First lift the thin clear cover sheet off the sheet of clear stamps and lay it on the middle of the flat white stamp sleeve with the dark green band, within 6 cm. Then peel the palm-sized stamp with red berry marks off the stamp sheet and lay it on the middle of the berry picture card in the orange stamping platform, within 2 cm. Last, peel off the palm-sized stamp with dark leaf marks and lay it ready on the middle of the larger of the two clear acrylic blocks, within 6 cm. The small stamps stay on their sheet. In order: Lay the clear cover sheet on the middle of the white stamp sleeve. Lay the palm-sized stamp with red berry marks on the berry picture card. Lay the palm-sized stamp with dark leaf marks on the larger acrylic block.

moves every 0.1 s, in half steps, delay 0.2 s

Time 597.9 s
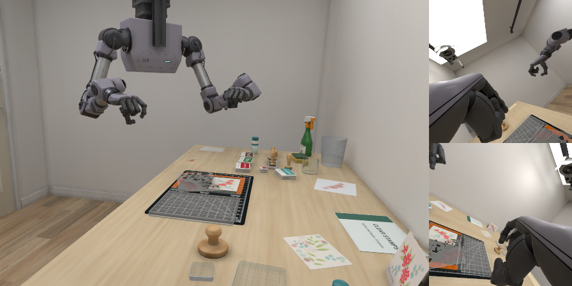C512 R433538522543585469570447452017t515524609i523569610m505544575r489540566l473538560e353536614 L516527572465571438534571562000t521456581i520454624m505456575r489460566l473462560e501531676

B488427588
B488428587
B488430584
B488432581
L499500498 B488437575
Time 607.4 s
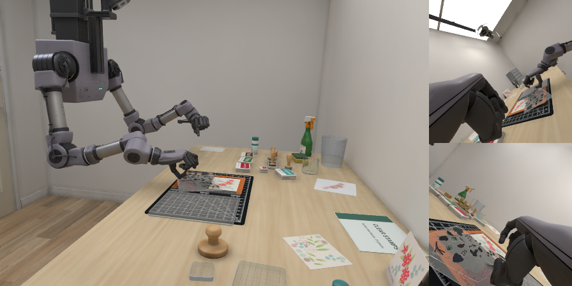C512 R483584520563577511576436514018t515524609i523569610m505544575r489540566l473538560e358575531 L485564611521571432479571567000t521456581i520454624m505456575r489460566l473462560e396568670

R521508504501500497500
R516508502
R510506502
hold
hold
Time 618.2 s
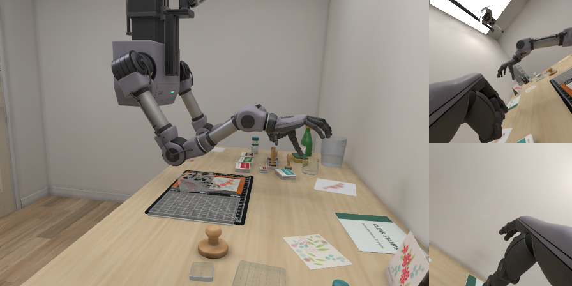C512 R583544483570571488570429488096t515490624i526605624m505602626r485598623l463587609e469565523 L573564572511571430488571570000t521456581i520454624m505456575r489460566l473462560e493568643

R499504498501502502500i500500501r500502500l499504498
R495516493503506507500t500499500
R489530490506510515500
R485542487508514523500l500501500
R482550484510518528500
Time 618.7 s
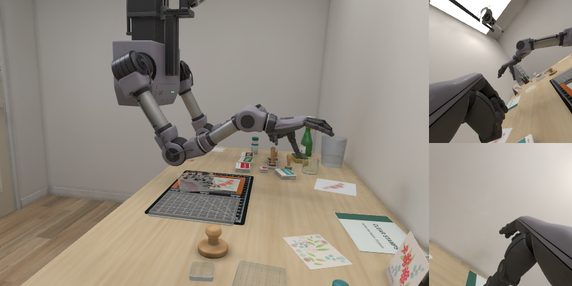C512 R582546482567573488572432485096t515488623i526605625m505606625r484607622l461601604e469565523 L573564572511571430488571570000t521456581i520454624m505456575r489460566l473462560e493568643

R481554482511520530500
R480556480511522530500
R480556478511520530500l500501499
R482554479511520530500
R481554478511520530500
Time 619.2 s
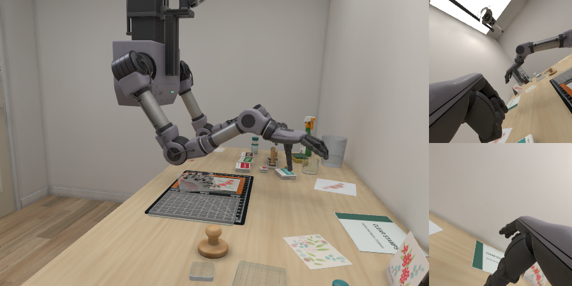C512 R576560478544588486582453466096t515488623i526604625m505606625r484607622l461601604e470565524 L573564572511571430488571570000t521456581i520454624m505456575r489460566l473462560e493568643

R483554481512520527500
R479560483513520529500
R476560484513518529500
R474560490514516527500
R473556492514514522500
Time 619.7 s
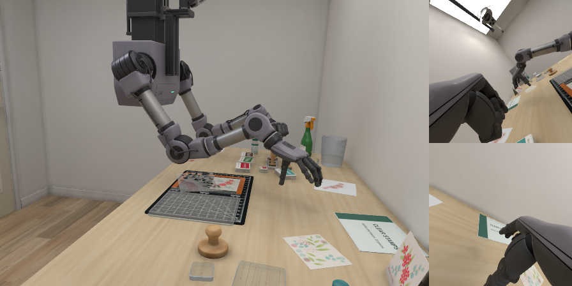C512 R570576473518598491583480448096t515488623i526604625m505606625r484607622l461599605e473562522 L573564572511571430488571570000t521456581i520454624m505456575r489460566l473462560e493568643

R477548497512512519500
R481534497508508514500
R491518500
hold
hold
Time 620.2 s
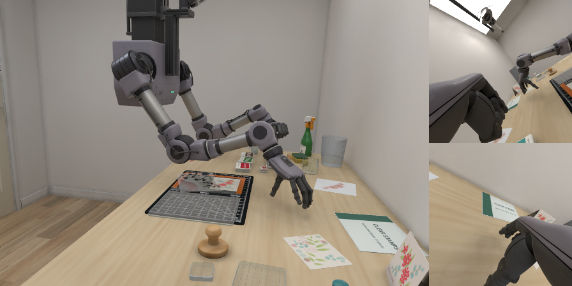C512 R564588472500600500579500439096t515488623i526604625m505606625r484607622l461599605e473562519 L573564572511571430488571570000t521456581i520454624m505456575r489460566l473462560e493568643

hold
R501508497
R502516495
R503524492
R505524491499500498500
R503524492
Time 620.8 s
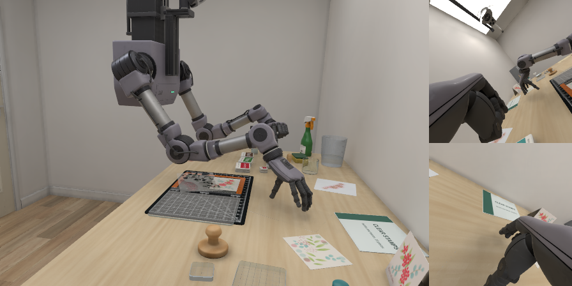C512 R564590471500600500579500439096t515488623i526604625m505606625r484607622l461599605e473562518 L573564572511571430488571570000t521456581i520454624m505456575r489460566l473462560e493568643

R502518495
R501514497
R502510499499500498500
R500508500
R498508501
